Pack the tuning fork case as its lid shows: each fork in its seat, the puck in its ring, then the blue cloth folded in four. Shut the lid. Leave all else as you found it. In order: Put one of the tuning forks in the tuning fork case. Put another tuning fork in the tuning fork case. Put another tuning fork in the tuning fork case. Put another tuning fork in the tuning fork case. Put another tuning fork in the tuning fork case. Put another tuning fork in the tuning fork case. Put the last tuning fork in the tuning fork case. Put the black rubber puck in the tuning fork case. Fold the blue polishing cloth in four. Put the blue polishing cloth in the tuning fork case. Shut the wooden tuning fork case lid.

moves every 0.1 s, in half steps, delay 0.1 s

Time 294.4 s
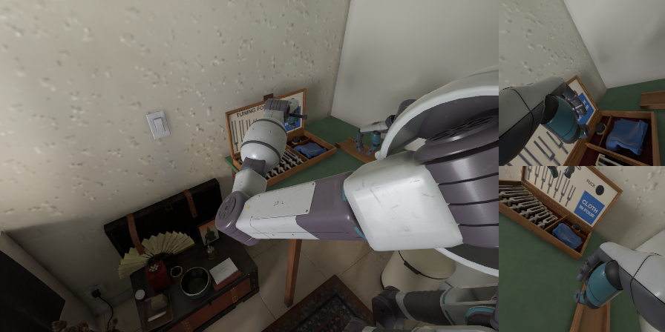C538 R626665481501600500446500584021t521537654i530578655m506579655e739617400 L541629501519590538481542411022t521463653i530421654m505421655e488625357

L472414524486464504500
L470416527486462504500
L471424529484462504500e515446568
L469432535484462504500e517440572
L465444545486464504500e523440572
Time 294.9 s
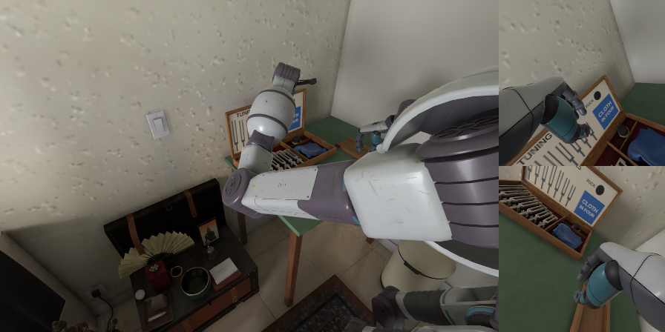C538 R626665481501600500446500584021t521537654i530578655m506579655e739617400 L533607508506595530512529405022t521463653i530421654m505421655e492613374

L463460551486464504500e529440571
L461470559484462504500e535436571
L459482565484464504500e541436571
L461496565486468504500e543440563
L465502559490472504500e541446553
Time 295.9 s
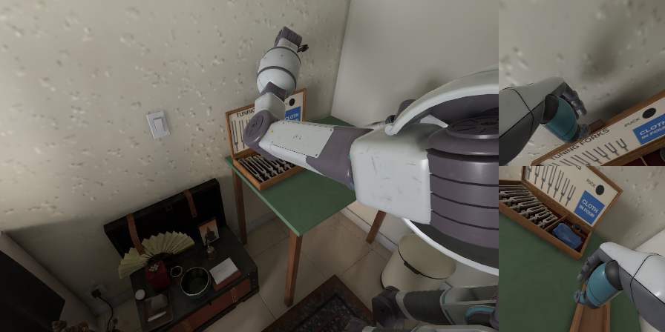C538 R626665481501600500446500584021t521537654i530578655m506579655e739617400 L516599531492599511554514417022t521463653i530421654m505421655e507590398

L500502500
hold
hold
L496522506500502500500
L492546510498504500500
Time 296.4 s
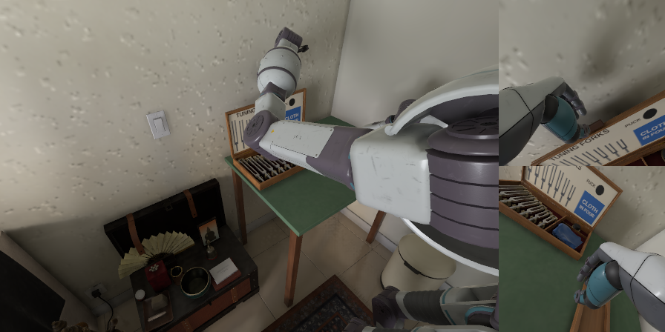C538 R626665481501600500446500584021t521537654i530578655m506579655e739617400 L516599531492599512554514417022t521463653i530421654m505421655e507591398

L492562508
L498558502502502500500
L508544488506500502500
L517524472508500504500
L533508447516500510500e471554455
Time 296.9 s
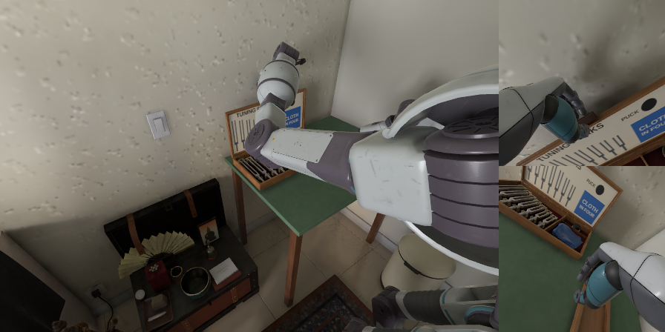C538 R626665481501600500446500584021t521537654i530578655m506579655e739617400 L516612531491599513553516417022t521463653i530421654m505421655e506600393

L547506427522500514500e465566439
L554512415524500516500i500501500e469576431
L556516411524502516500e477572428
L558530411522500516500m501501500e485570430
L556536415520500514500m500501500e491564432
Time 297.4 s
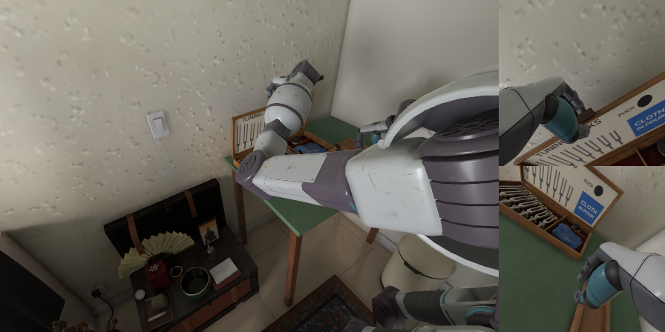C538 R626665481501600500446500584021t521537654i530578655m506579655e739617400 L528615511479592534549540422022t521463653i530421655m505421655e499618375

L553548419518500512500e497562434
L549554423518500512500e499558434
L547564427518500512500e503558434
L545570431518500514500e507556434
L541576437518500512500e509550436
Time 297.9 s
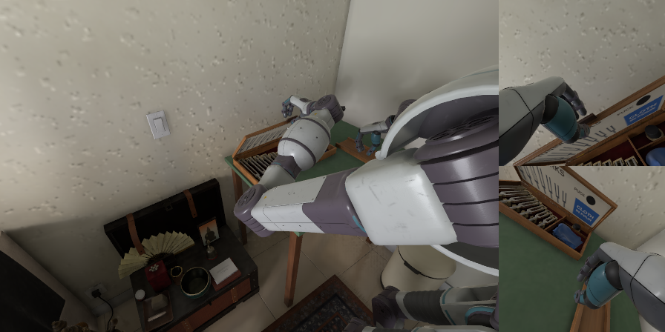C538 R626665481501600500446500584021t521537654i530578655m506579655e739617400 L541628491469581550543559432022t521464654i530422655m505421655e499634357

L537582443516500510500e513546438
L531590449512500510500e515542442
L527592458510500508500t500498499e517536450
L521594466508500506500e517532456
L517590472506500504500e517528462
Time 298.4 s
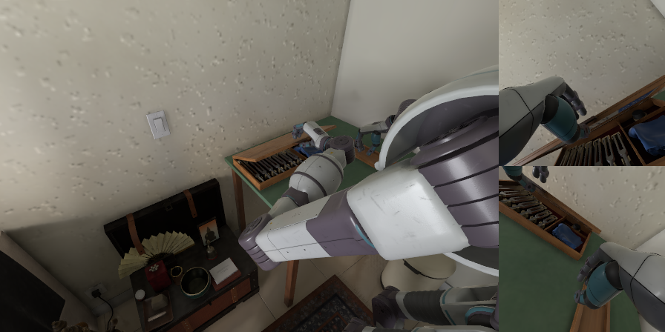C538 R626665481501600500446500584021t521537654i530578655m506579655e739617400 L549650478462571560537571440022t521464653i530422655m505422655e503645342

L514580480506500504500e515522472
L508562488506500504500e512514480
L506546492e510510488
L504534496502500502500t500498500e508506492
L502524498
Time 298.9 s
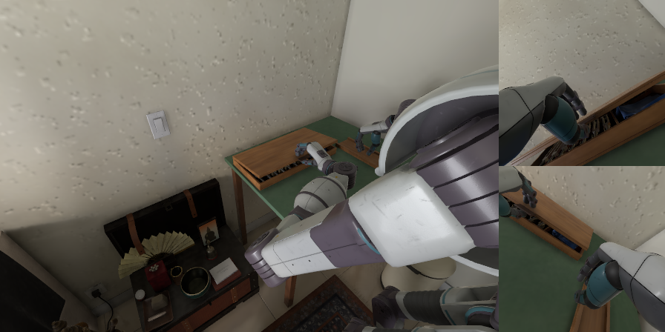C538 R626665481501600500446500584021t521537654i530578655m506579655e739617400 L552667474460566563535575444021t521463653i530422655m505422655e506649337

L500514498
L500512498500500500500
L500512500
L500510500502500500500
L500506500t500497500
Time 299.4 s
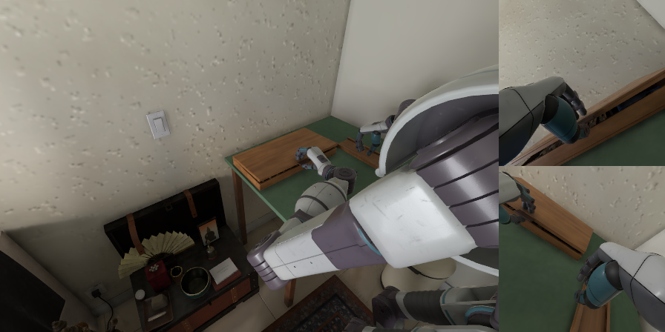C538 R626665481501600500446500584021t521537654i530578655m506579655e739617400 L552671474460566564535575444021t521463653i530422655m505422655e507650336

L500506500
L500506500
L500506500
L500506500
L500506500t500498499
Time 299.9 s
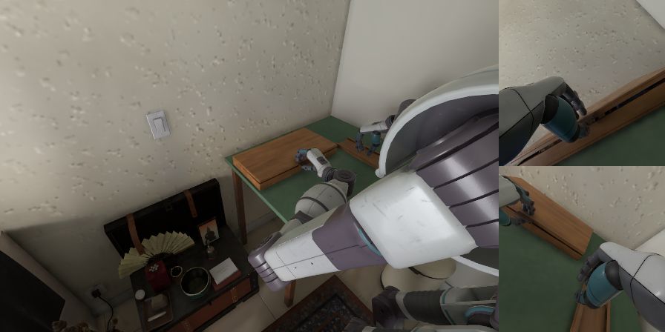C538 R626665481501600500446500584021t521537654i530578655m506579655e739617400 L552673474460565564535576445021t521462654i530422655m505422655e507650336

L500508500
L500506500502500502500
L500506500
L500502500500500500500t500499499
L500500500
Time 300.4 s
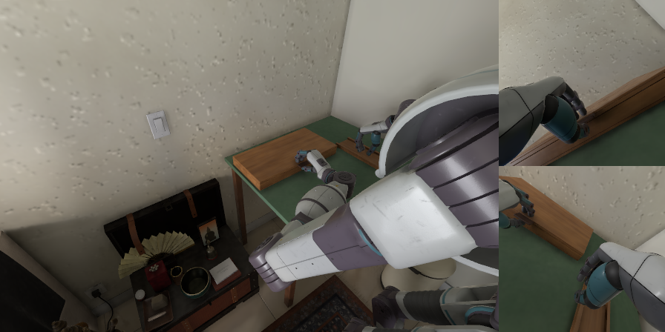C538 R626665481501600500446500584021t521537654i530578655m506579655e739617400 L552675474459564565534577446020t521462653i530422655m505422655e508651336

hold
Lt500499500
L502500496t500502500i500497500m500497500
L512498480t500506501i500494500m500494500e498502494
L525496462t500509500i500493500m500493500e498506484
L535482445492500496500t500507501e500510474
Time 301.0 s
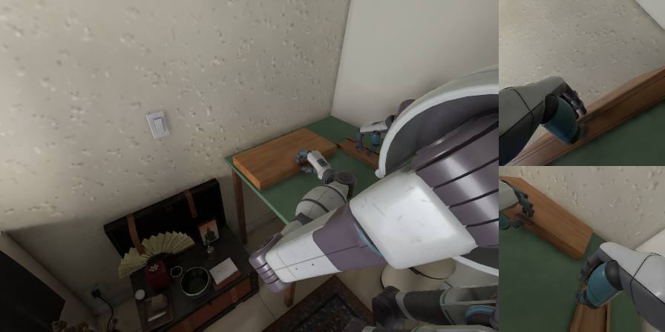C538 R626665481501600500446500584021t521537654i530578655m506579655e739617400 L554675471459565565534576445027t521465653i530418655m505418655e508651334

L541464437484500490500t500503500e502510472
L537444441478500486500e502506484
L529436449472498483500e504502498
L523436462472498485500e508500510
L519446470476500486500e510500514
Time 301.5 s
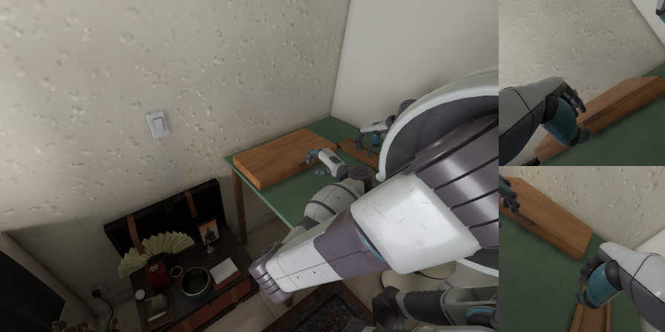C538 R626665481501600500446500584021t521537654i530578655m506579655e739617400 L563663456468579552542561433036t521470653i530414655m505414655e508652331

L516462478482500490500e510502512
L510472484488500492500e508502512
L506484492
hold
hold
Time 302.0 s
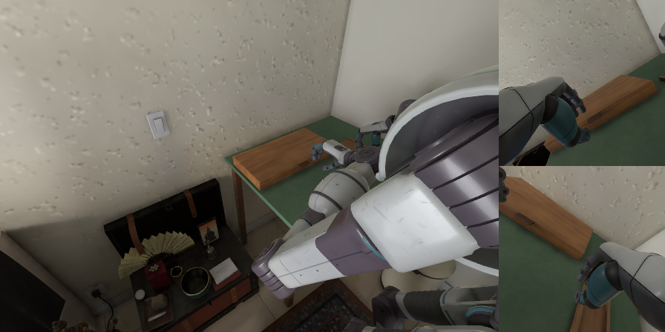C538 R626665481501600500446500584021t521537654i530578655m506579655e739617400 L567656451474587542546550426036t521470653i530414655m505414655e510653333

L500500500
hold
hold
hold
hold
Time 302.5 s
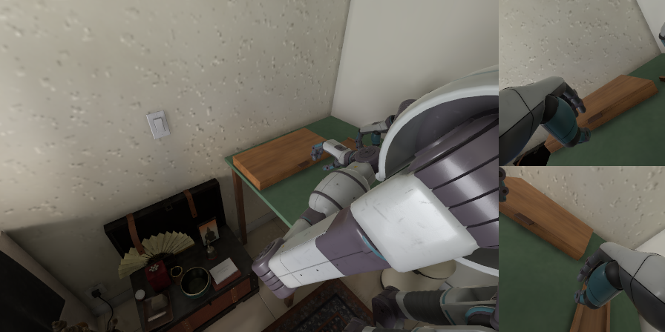C538 R626665481501600500446500584021t521537654i530578655m506579655e739617400 L567656451474587542546550426036t521470653i530414655m505414655e510653333

hold
hold
hold
hold
hold
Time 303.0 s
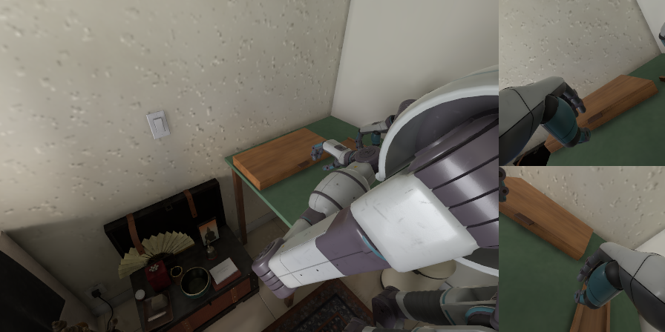C538 R626665481501600500446500584021t521537654i530578655m506579655e739617400 L567656451474587542546550426036t521470653i530414655m505414655e510653333

done
